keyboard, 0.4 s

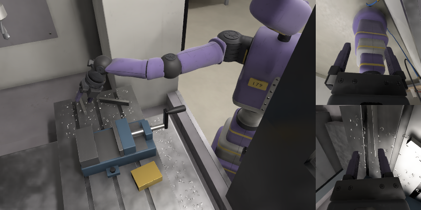R -275 696 666, -53 85 -6, 78 51 37, 37. L 349 847 485, 0 100 0, -90 0 44, 68. Camera 1210, 0 74 67, 100 0 0

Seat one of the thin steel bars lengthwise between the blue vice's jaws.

R> d1 f2 x4
